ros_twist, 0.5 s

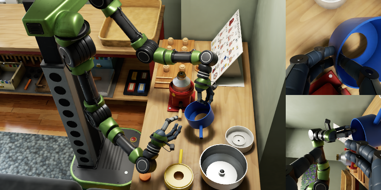R 507 -272 980, 57 82 5, 14 -4 -99, 40, tips 0 -29 145, 12 28 146, -12 28 147. L 641 -53 892, 22 -21 -95, -67 -75 1, 0, tips 0 7 145, 12 -4 145, -12 -4 146. Base. Camera 614 -1252 2190, -17 68 -72, 98 16 -9

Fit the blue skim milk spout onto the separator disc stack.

right_twist: {linear: {x: 0.086, y: 0.057, z: 0.014}, angular: {x: -0.59, y: -0.32, z: -0.20}}
right_gripper: {position: 0.040}
right_thumb: {thumb_x: 0.000, thumb_y: 0.000, thumb_z: 0.000}
right_index: {index_x: 0.000, index_y: 0.000, index_z: 0.000}
right_middle: {middle_x: 0.000, middle_y: 0.000, middle_z: 0.000}
left_twist: {linear: {x: -0.043, y: 0.008, z: 0.008}, angular: {x: -0.56, y: 0.36, z: 0.42}}
left_gripper: {position: 0.000}
left_thumb: {thumb_x: 0.000, thumb_y: 0.000, thumb_z: 0.000}
left_index: {index_x: 0.000, index_y: 0.000, index_z: 0.000}
left_middle: {middle_x: 0.000, middle_y: 0.000, middle_z: 0.000}
cmd_vel: {linear: {x: 0.000, y: 0.000}, angular: {z: 0.000}}
